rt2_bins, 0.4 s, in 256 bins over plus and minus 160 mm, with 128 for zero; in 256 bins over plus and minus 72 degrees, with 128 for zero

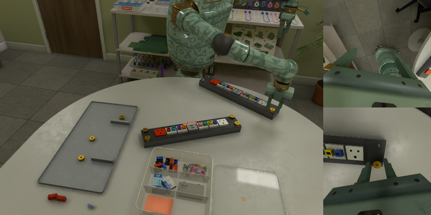R 626 -202 53, -1 0 -100, 97 26 -1, 35. L 435 293 234, 0 0 -100, 0 -100 0, 110. Base. Camera 848 -1253 763, -52 60 -61, 75 66 1

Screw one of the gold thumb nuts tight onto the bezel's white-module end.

0 127 128 128 128 128 137 173 128 128 128 128 128 128 0 128 128 128
